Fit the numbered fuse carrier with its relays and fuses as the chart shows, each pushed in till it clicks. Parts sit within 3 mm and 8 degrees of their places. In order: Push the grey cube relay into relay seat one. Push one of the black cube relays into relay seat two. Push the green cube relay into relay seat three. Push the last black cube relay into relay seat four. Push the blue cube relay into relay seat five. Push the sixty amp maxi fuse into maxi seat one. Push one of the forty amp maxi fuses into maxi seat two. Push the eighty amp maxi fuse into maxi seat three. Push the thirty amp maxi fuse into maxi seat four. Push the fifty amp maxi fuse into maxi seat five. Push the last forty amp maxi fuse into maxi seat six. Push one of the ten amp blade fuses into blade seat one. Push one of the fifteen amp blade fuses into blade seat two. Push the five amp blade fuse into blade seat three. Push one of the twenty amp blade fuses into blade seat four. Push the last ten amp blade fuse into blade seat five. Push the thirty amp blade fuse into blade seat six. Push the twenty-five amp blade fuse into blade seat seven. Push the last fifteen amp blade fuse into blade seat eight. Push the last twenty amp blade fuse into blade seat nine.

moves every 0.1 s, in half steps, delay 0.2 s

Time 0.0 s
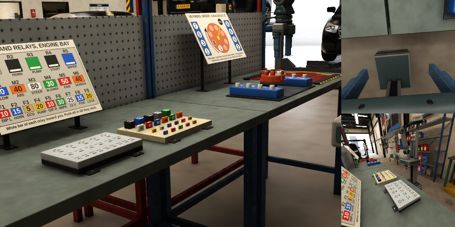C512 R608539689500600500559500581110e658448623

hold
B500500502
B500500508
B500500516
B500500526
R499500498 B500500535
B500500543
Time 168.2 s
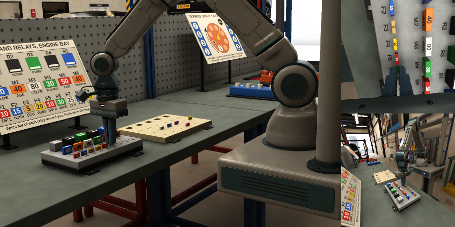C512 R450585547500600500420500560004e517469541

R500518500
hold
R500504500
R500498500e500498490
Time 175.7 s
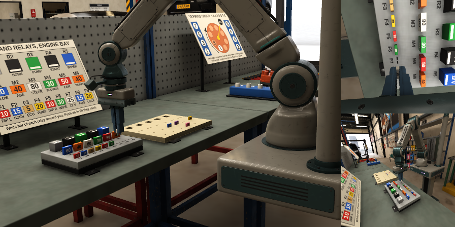C512 R455579554501600500420501560004e522465543

hold
hold
hold
R501500502
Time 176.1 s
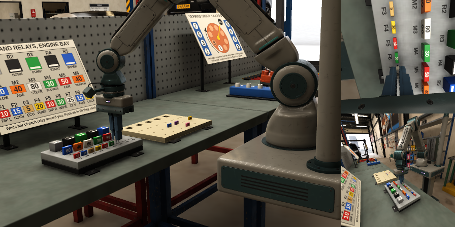C512 R454583553500600500420500560004e520467543

R501504502
R501508502
R500514500
R500514500
R500514500
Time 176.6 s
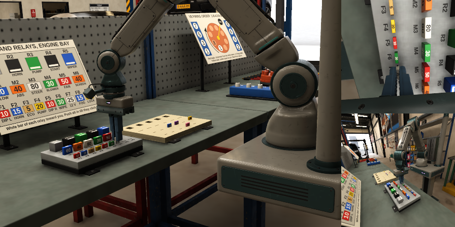C512 R454584553500600499420501560004e520467543

R500518500
R500522500
hold
hold
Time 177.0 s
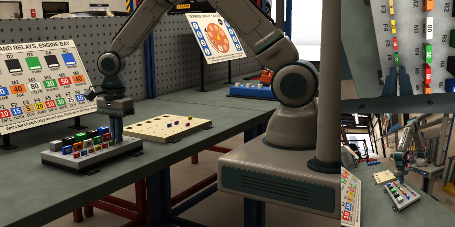C512 R454585553500600500420500560004e519468543

R500504500
R500498500
hold
hold
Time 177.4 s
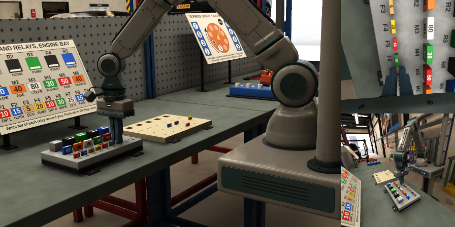C512 R454586553500600500420500560004e518468543

R500498500501500502516
hold
hold
hold
hold
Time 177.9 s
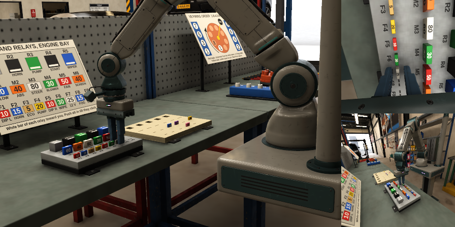C512 R454586553500600500420500560020e519468543

hold
R501486502
R502472503
R510462517
R521462534
R537470562
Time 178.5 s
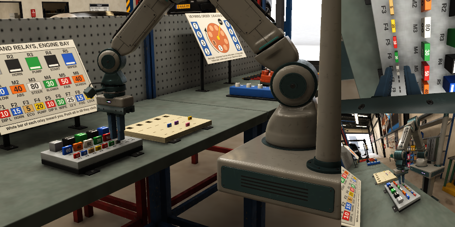C512 R454582553500600500420500560020e520467543

R549478581
R557488592
R558492594
R558498594
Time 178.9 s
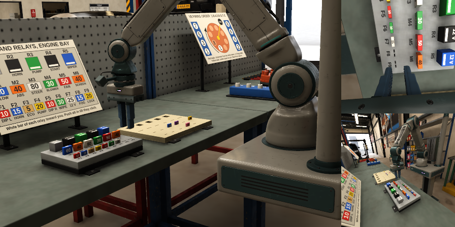C512 R462577566500600500420499560020e527463547

R558498594
R558500594
R558500594
R558502594
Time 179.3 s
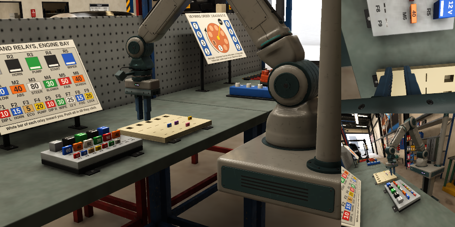C512 R473576585500600500420500560020e534461554

R557506592e516508535
R551512584
R544520575
R534530555
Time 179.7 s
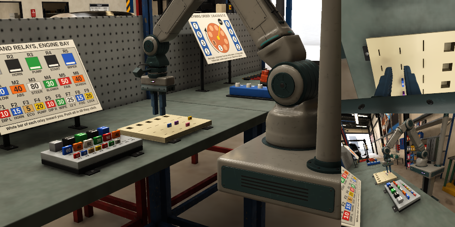C512 R485577604500600500420500560020e538462562

R523536538
R512534519500500500500
R506528511
R502516503
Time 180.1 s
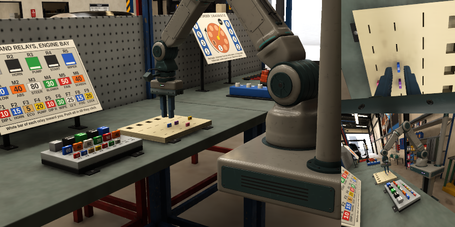C512 R491583614500600500420500560020e539465569

hold
hold
hold
hold
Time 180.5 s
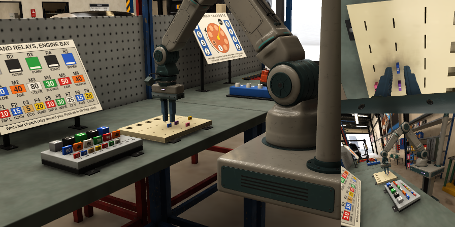C512 R491586615500600500420500560020e538467571

R500512500
R500522500
R500524500
R498518501
R500510500
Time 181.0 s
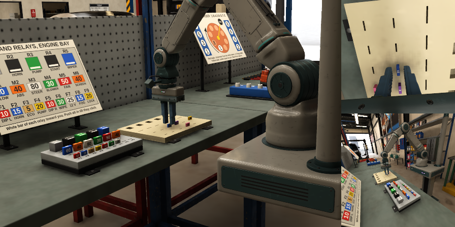C512 R491589615500600500420500560020e537468571

R500506500
hold
R500500500500500500487
hold
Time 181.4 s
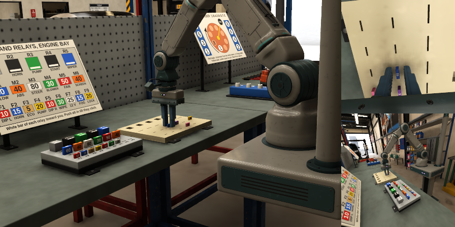C512 R491591615500600500420500560020e537469573

hold
R500500500500500500497
hold
hold
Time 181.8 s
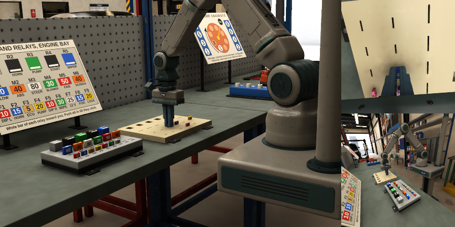C512 R491591615500600500420500560005e536469573

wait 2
R500476500
R499452498
R495432494
R490434483
R476446461
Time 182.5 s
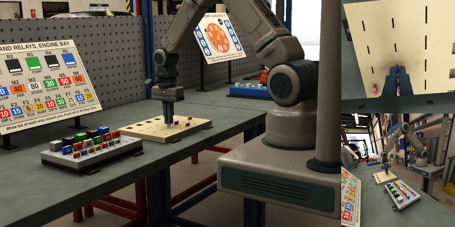C512 R491586615500600500420500560004e538467571

R463462438
R451478419
R447488410
R445496407
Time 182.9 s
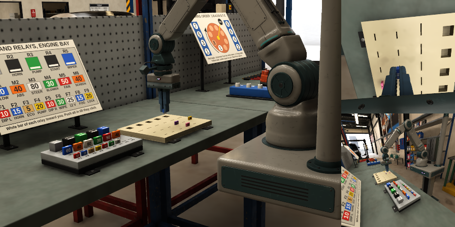C512 R487575608500600500420500560004e540462564

R446500408
R444500409
R445500407
R445502407
